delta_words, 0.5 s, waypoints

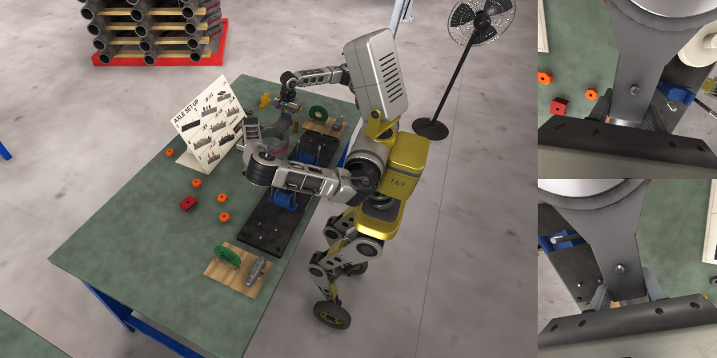R 90 942 1235, 0 100 0, -90 0 44, 48. L -59 942 928, 0 100 0, 90 0 -44, 48. Base. Camera 1933, 0 74 68, 100 -1 0

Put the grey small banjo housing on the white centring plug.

R right 90 up 28 near 84 tipaway 0 close 10 L right 91 up 27 near 84 tipaway 0 close 10 B500500500
